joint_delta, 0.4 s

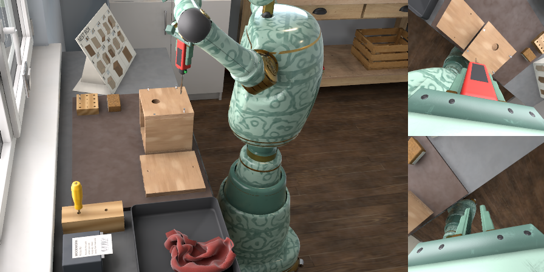R joints 131 66 -124 113 132 -98 72, 424 -340 287, 2 1 -100, 0 -100 -1, 20. L joints 145 32 -109 124 156 -94 159, 321 113 401, 3 2 -100, 77 -64 1, 42. Torso joints 367. Base. Camera 33 1634 1215, 10 -80 -59, -98 -17 6

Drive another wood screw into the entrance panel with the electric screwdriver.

R500501500500500500500500 L453320515314507512487490 B500500500
